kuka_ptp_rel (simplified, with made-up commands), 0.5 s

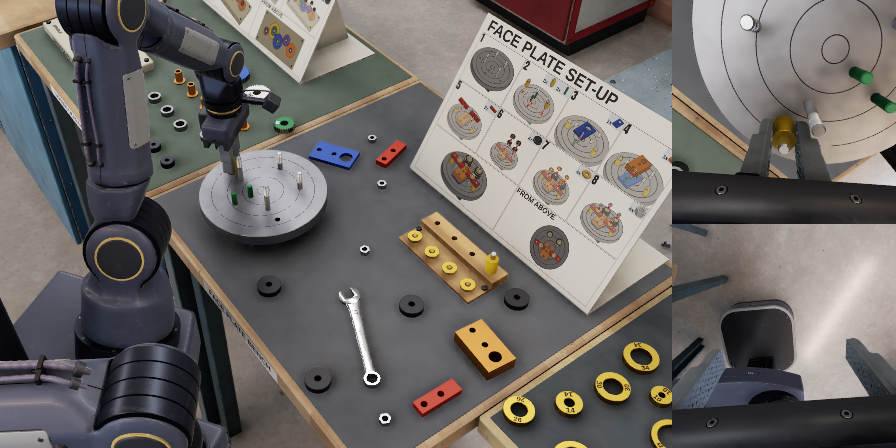R joints -5 8 16 86 -21 94 21, 398 -199 310, 0 0 -100, 0 -100 0, 110. L joints 21 -6 -67 116 -8 47 -78, 51 532 79, 0 0 -100, 11 -99 0, 19. Torso joints 507. Base. Camera 650 -456 1046, -26 66 -70, 93 36 -1

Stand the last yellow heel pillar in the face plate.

L: PTP_REL {A1 0.05, A2 -0.11, A3 0.29, A4 0.04, A5 -0.22, A6 0.08, A7 0.34}
L: GRIP(33.9)
